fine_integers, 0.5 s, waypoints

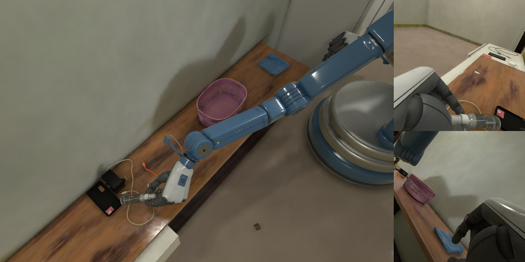R 317 202 88, 35 54 -77, 30 71 64, 12, tips 21 43 176, 31 90 178, 2 62 106, -14 57 94, -30 55 84. L 64 1281 56, 29 67 -68, 92 -40 0, 6, tips 20 -47 177, 22 -86 178, 9 -64 89, -15 -61 79, -31 -59 72. Camera -334 1273 1038, 49 -24 -84, -45 -89 -1
31667,20210,8758,6027,26820,9352,1189,2119,4306,17630,3077,9026,17778,167,6223,10564,-1438,5689,9400,-3035,5527,8444,6412,128080,5553,-21173,-13926,-9272,650,2002,-4733,17697,2194,-8620,17814,887,-6406,8896,-1457,-6105,7929,-3108,-5921,7179

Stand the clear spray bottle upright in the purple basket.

31667,20212,8759,6025,26820,9351,1158,2118,4322,17627,2975,8981,17777,141,6226,10510,-1469,5705,9361,-2991,5564,8377,6456,128191,6249,-21167,-13904,-9294,0,2266,-6413,17223,2407,-7091,17348,869,-6422,8910,-1493,-6154,7895,-3039,-5915,7175
